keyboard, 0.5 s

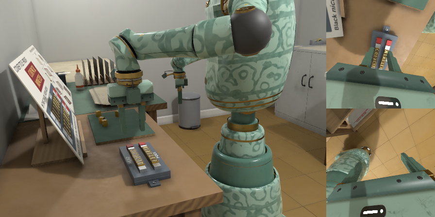R 75 436 1592, 0 100 -1, 4 1 100, 110. L -92 273 729, 0 100 0, 95 1 32, 38. Base. Camera 1181, -1 29 96, 100 5 0

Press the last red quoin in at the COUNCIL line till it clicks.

L> d17 r76 s16 z72
